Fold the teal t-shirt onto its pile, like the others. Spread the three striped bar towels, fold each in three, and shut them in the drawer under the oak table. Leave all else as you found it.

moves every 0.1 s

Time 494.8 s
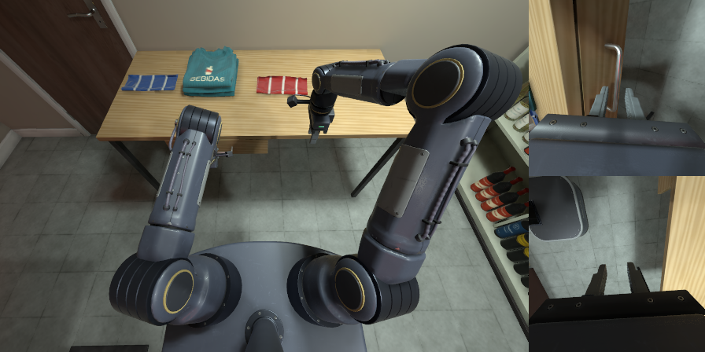C560 R540645373500600500500500600033e563545310 L441711404500577564501564423027e460595338 E500560

hold
L499502502
L499505504
L500508506
L501509508
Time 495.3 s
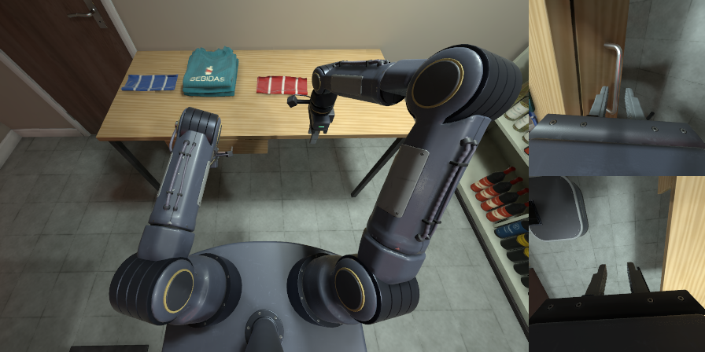C560 R540645373500600500500500600033e563545310 L440712406499577564501564423027e460597339 E500560

L500512510
L499514511
L500513511
L500512510
L500509508
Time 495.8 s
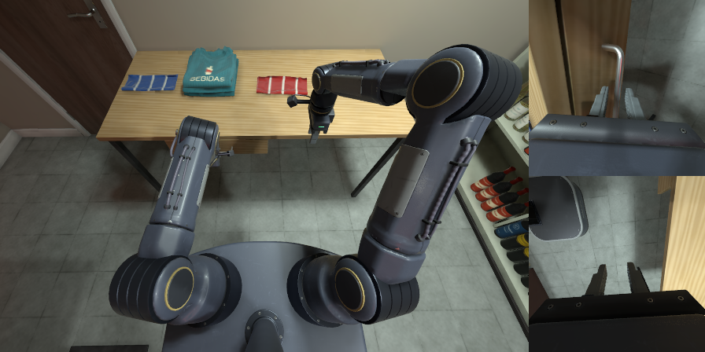C560 R540645373500600500500500600033e563545310 L441719411499577564501564423027e457605340 E500560

L500507505
hold
L500500500
hold
L500499499500500500473
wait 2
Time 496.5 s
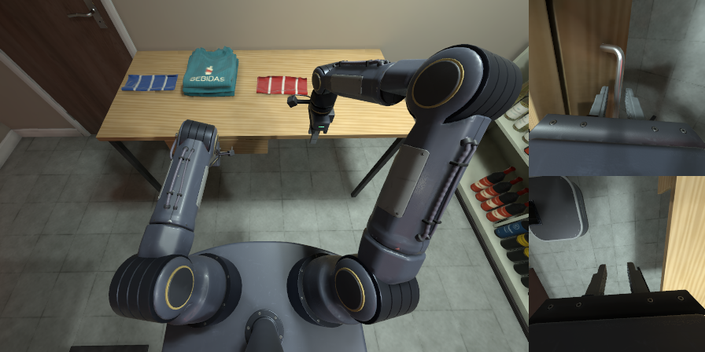C560 R540645373500600500500500600033e563545310 L440721413499577564501564423027e455608340 E500560

hold
hold
hold
hold
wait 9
L500499496
